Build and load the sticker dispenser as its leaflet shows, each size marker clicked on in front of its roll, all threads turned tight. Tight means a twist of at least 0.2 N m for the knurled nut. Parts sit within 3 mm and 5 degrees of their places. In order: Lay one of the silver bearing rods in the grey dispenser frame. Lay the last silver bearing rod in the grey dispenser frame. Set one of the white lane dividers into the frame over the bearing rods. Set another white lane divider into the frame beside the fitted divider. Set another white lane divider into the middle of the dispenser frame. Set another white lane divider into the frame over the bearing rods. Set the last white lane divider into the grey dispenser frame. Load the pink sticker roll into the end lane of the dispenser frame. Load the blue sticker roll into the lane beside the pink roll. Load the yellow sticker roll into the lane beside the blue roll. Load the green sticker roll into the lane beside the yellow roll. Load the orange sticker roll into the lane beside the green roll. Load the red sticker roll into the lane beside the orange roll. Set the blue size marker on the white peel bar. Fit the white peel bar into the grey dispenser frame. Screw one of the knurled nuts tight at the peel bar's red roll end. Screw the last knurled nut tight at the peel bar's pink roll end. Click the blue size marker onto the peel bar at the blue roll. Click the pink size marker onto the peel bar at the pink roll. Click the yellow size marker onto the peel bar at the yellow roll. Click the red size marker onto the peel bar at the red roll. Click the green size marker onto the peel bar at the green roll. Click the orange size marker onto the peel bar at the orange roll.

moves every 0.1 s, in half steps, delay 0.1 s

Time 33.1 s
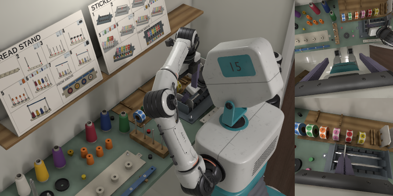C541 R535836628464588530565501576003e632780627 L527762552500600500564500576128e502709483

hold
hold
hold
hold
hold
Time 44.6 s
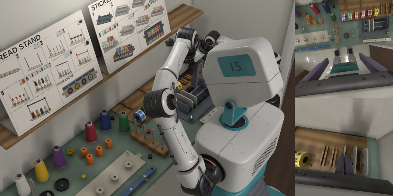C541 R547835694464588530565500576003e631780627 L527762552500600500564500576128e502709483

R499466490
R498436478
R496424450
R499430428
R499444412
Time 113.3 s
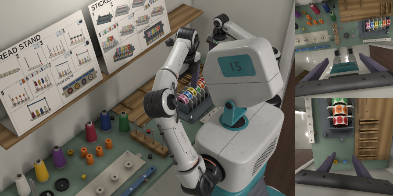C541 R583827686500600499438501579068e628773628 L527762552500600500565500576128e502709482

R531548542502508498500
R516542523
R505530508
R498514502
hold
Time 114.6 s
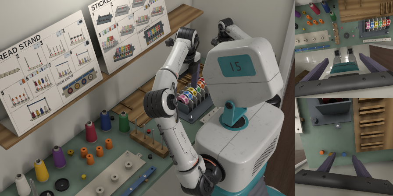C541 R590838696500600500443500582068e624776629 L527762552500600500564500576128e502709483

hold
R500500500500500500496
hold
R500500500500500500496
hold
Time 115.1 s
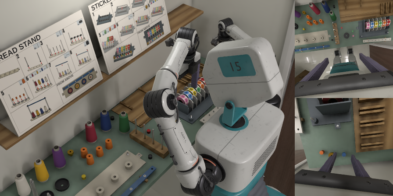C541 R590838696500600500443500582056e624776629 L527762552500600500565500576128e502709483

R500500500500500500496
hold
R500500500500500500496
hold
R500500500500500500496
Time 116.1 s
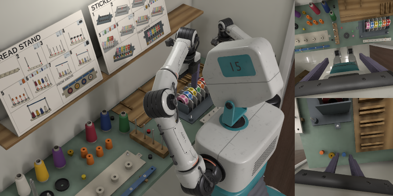C541 R590838696500600500443500582036e624776629 L527762552500600500564500576128e502709483

R500500500500500500496
hold
R500500500500500500496
hold
hold
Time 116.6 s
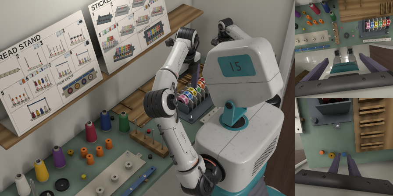C541 R590838696500600500443500582028e624776629 L527762552500600500564500576128e502709483

hold
R500512500
R500534500
R502538500500502502497
R502520500500502502497
R500502500500500500500
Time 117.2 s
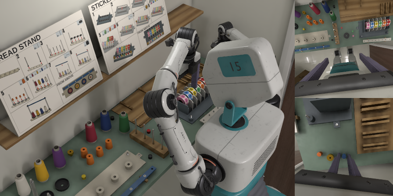C541 R591844696499600500444500583028e625779629 L527762552500600500565500576128e502709483

hold
hold
hold
hold
R500500500500500500475
hold
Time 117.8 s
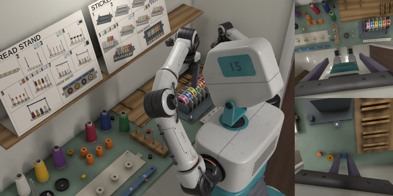C541 R591844696500600500444500583017e624779629 L527762552500600500564500576128e502709483

hold
hold
R500484494e510488499
R497452486500498500500e516476495
R491432465500494500500
R483438435500488500500
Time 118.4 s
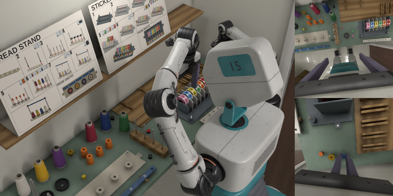C541 R590840694500600500443500582017e626776628 L527762552500600500565500576128e502709483

R480452415500486500500
R477458407498484500500
R477466403496484500500
R474474402496484500500
R474484400498484500500
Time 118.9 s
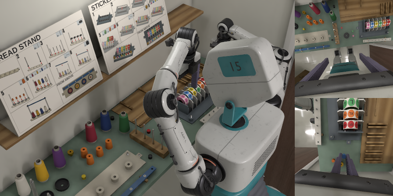C541 R585826672500600501433499574017e641774624 L527762552500600500564500576128e502709483

R474492398498484500500
R474498398496484500500
R474502398496484500500
R474506398498484500500
R474508398498484500500
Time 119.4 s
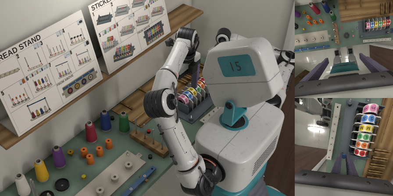C541 R578824645500600501423500563017e647775621 L527762552500600500564500576128e502709483

R474512398498484500500
R474516398496484502500
R477526409496486502500
R481538429498490500500
R486542453498494500500e488500505
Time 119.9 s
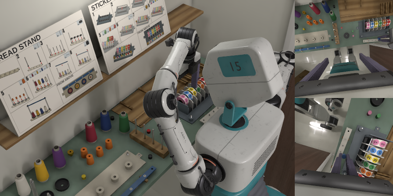C541 R572829617500600501414499551017e645775622 L527762552500600500565500576128e502709483

R492536479
R498524494
R500512500
hold
hold
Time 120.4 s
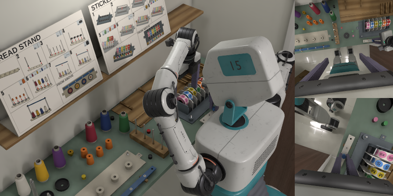C541 R570836612500600500413500549017e645776622 L527762552500600500565500576128e502708482

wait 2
R500508500500498500500
R500516500500498498500
R502518500
R500516500
R500510500
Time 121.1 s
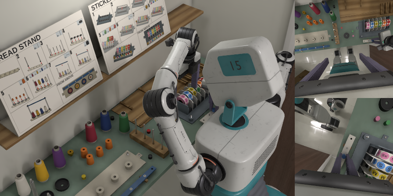C541 R570839612501600500413501548017e644776622 L527762552500600500564500576128e502708482

hold
hold
R500504500500500500510
R500504500500500500509
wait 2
R500502500
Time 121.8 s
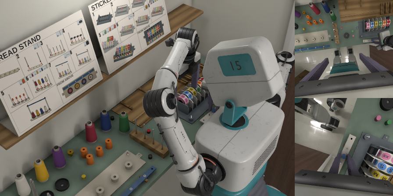C541 R570840613500600500413500548026e644776622 L527762552500600500565500576128e502708482

hold
R500492500
R502462502
R504434506500504500500
R520444521500518500500
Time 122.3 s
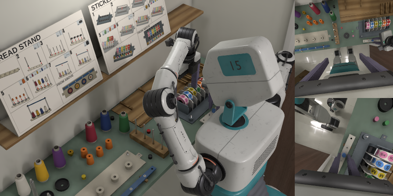C541 R571834613500600500413500549026e644776622 L527762552500600500564500576128e502708482

R535472535500530500500
R541504539500534500500
R533526536500530500500
R520536521500516500500
R507532508
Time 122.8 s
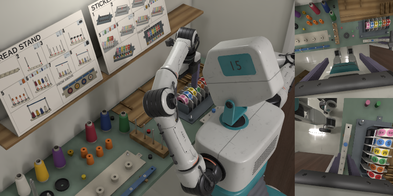C541 R579832621500600500428500569026e652775618 L527762552500600500565500576128e502708482

R502520500
hold
R500500500500502500500
R500500500
hold
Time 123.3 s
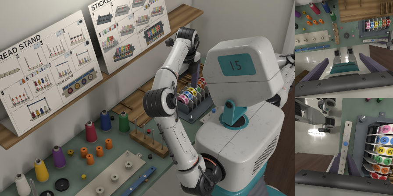C541 R579836622500600500428500570026e654776617 L527762552500600500564500576128e502708482

hold
R500500500500500500510
hold
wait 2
R500510500
R500526500
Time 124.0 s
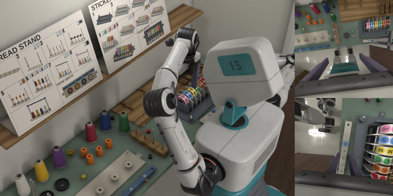C541 R579836622500600500428500570036e654776617 L527762552500600500565500576128e502708482

R500534498
R500532498
R500522498
R500510500
hold
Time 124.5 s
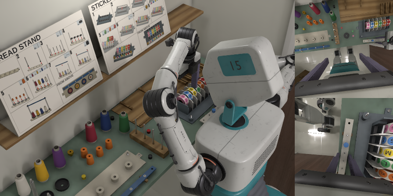C541 R579843621500600500428500570036e654776616 L527762552500600500565500576128e502708482

hold
hold
R500500500500502500464
hold
hold
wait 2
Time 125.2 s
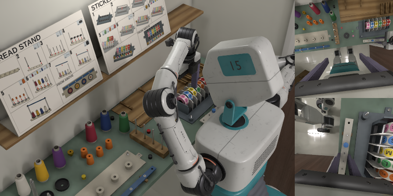C541 R579843621500600500429500570027e654776616 L527762552500600500564500576128e502708482

hold
R496482498500498500500
R485450493500494500500
R461434483500490500500
R431444469500484500500
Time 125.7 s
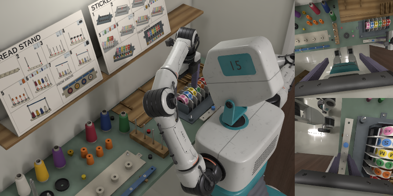C541 R577837620500600500427500568027e653776617 L527762552500600500565500576128e502708482

R413458461500478498500
R408462457500476500500
R406462457500476502500e390486530
R408464457500476502500e391484522
R409464459500476500500e387482513
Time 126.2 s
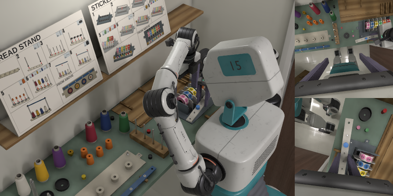C541 R553825609500600500414500552027e627774628 L527762552500600500565500576128e502708483

R409464459500476500500e392478504
R408464457500476502500e397466494
R406464457500476502500e403458485
R409464459500476502500e404460477
R411466459500478502500e414454470
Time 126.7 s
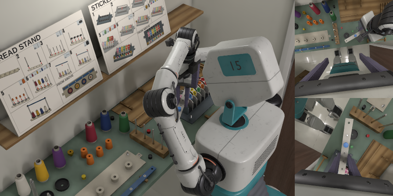C541 R528815598501600500405501531027e597766628 L527762552500600500565500576128e502708483

R421470464500480502500e425458468
R438474473500484502500
R461484483500490502500
R483492493
hold
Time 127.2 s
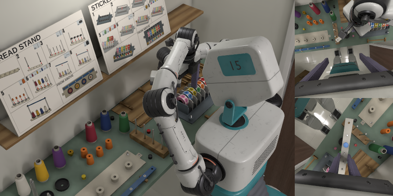C541 R511809590500600500401500517027e578758621 L527762552500600500565500576128e502708482

hold
R500500500
B496500500
B484500500
B468500500
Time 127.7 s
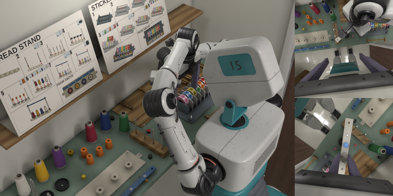C541 R512809589500600500401500517027e578758620 L528762552500600500564500576128e502708482

B455500500
B449500500
B451500500
B460500500
B474500500
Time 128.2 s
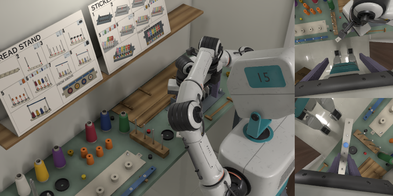C541 R531809573500600501401500517027e595758605 L547762535500600500565500576128e520708467

B490500499
B500500493
B502500482
B501500469
R504498500 B500500456
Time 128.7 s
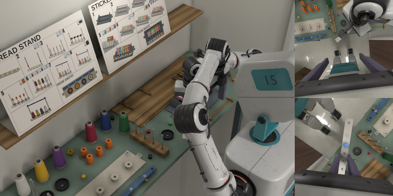C541 R537809573500600500402500520027e604758601 L552762535500600500567500574128e524708465

L502500502 B500500446
B500500438
R502498500 B499500432
B499500427
B500500425
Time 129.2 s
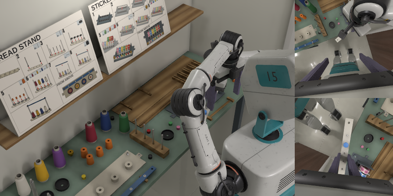C541 R561809586500600500409500542027e629758599 L566762545500600500582500557128e523708482

B500500425
L500500500 B500500427
B500500431
B500500437
B500500445
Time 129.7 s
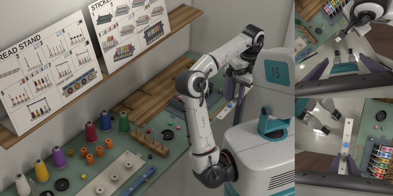C541 R592809593500600500424500565027e662758587 L586762553500600500595500532128e528708504

B500500455
B500500466
R498500500 L498500500 B500500478
hold
R496500500 B507500499
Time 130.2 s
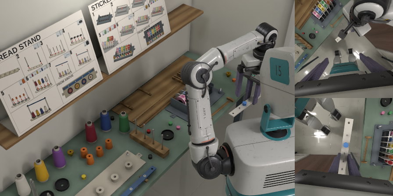C541 R607809594500600500434500575027e678758576 L596762555500600500598500519128e533708516

B520500501
L498502504 B535500500
B547500499
R500500502498500500500 B555500499
B558500499
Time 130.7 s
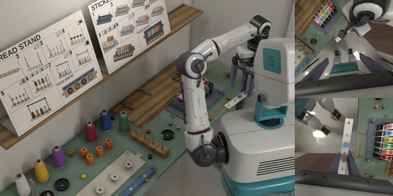C541 R603809613500600500434500575027e674758596 L592762574500600500598500519128e529708536

B557500499
B551500499
B541500500
B527500500
B512500500
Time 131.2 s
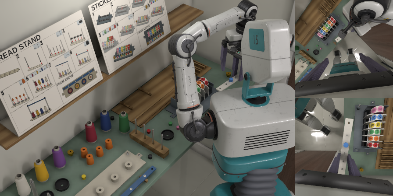C541 R599809638500600499434500575027e670758618 L587762598500600500598500519128e524708558

B501500507
B498500518
B499500524
B500500518
hold
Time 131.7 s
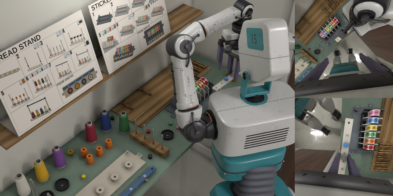C541 R592809638500600500430500571027e665758624 L583762599500600500597500524128e522708558

hold
R502500500
hold
hold
hold
R473518488500498500500
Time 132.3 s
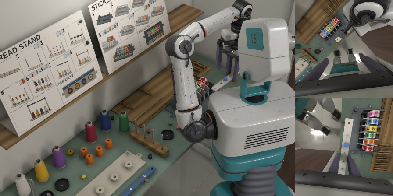C541 R592809638500600500430500571027e664758624 L583762599500600500597500524128e522708557

R442536476500496500500
R425546470500494500500
R421550468500492500500
R419552468500494502500
R421552468500494502500
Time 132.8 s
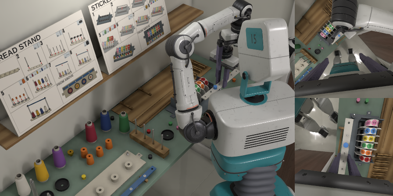C541 R576820631501600500426501568027e647763626 L583762599500600500597500524128e522708557

R438554475500494502500
R456558481
R479548492
R494532498
R500514500
